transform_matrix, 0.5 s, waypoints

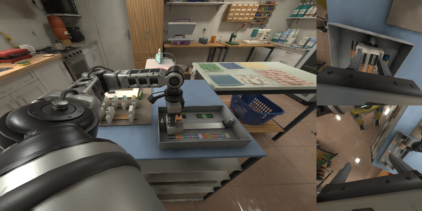R 280 -41 443, 0 0 -100, 0 100 0, 110. L 368 277 67, 1 -1 -100, 64 77 0, 44. Base. Head 48 39. Camera 98 64 426, 52 58 -63, 74 -67 0
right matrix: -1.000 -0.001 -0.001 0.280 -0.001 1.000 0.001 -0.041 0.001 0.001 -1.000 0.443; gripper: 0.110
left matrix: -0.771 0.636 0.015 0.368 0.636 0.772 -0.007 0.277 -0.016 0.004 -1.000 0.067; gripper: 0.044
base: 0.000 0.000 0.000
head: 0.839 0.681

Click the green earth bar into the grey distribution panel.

right matrix: -1.000 -0.001 -0.001 0.279 -0.001 1.000 0.001 -0.042 0.001 0.001 -1.000 0.443
left matrix: -0.772 0.636 0.015 0.368 0.636 0.772 -0.007 0.277 -0.016 0.004 -1.000 0.073; gripper: 0.054
head: 0.839 0.680
